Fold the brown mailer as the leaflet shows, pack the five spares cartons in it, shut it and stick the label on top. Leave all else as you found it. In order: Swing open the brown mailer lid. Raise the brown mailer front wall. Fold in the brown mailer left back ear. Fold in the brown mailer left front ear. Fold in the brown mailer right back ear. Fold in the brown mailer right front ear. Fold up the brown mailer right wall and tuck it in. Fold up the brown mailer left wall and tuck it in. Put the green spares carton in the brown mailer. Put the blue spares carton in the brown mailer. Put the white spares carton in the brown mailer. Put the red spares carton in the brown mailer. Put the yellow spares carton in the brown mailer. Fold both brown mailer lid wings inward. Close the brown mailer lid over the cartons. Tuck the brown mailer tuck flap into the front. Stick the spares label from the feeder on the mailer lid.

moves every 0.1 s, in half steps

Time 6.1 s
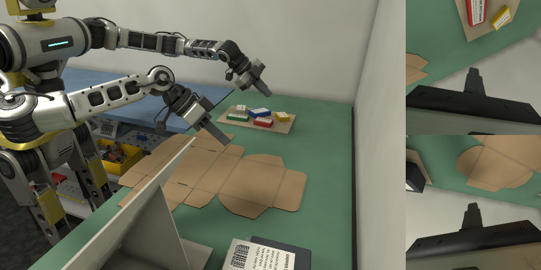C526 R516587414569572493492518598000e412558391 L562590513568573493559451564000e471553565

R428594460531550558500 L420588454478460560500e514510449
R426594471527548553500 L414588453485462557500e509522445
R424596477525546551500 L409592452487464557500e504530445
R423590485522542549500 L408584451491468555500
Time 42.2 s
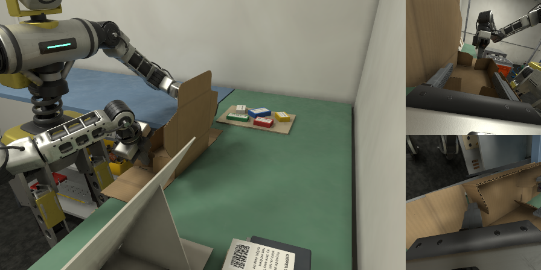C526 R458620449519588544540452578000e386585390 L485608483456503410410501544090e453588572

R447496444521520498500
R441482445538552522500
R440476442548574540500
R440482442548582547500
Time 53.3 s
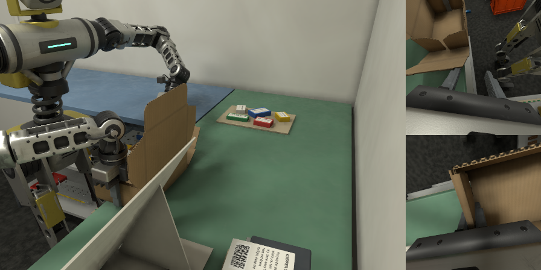C526 R448627410500600500542500591009e384572378 L466610496471571436431531565055e454548594

L521474466480544462500e497574483
L524482468483540464500e499580477
L525482467483542464500
L529480454479550454500
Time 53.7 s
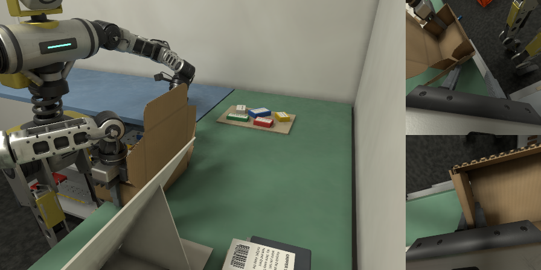C526 R448627410500600500542500591009e384572378 L471606489470571436467555576055e455563590

L532478439474558446500
L526480431476558447500
L518482425479550454500
L505486426484536467500
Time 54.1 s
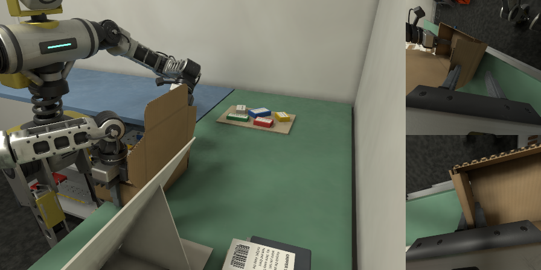C526 R448627410500600500542500591009e384572378 L475602474471571436520570568055e462576575

L492492431490522479500
L483504437501510488500
L478514444510502492500
L482524456517498493500
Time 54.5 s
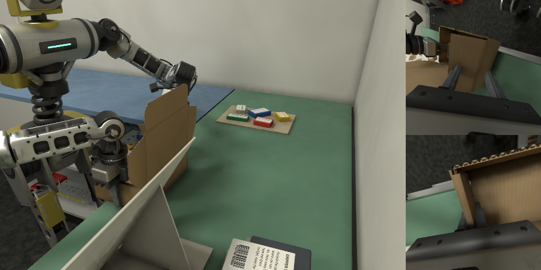C526 R448627410500600500542500591009e384572378 L472603461472575440531566568055e467583562

L486530468522498489500
L492534480528500488500
L495536489531500487500
L500534500535500485500
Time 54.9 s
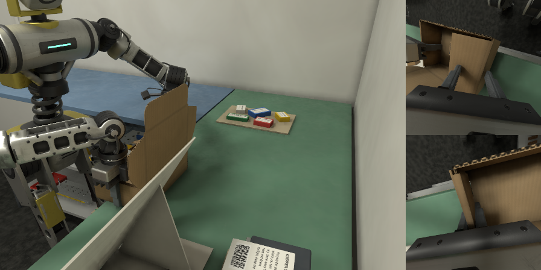C526 R448627410500600500542500591009e384572378 L470610457480588457536548580055e471584550

L503530507536500483500e523484453
L505524511536500483500
L505520511536500483500
L504518508535500485500
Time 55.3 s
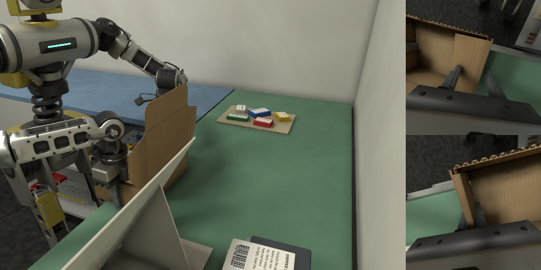C526 R448627410500600500542500591009e384572378 L471614459492598481541521589055e475581540

L504522508532500486500
L505536511528500488500
L507550515521500490500
L504548512513500495500
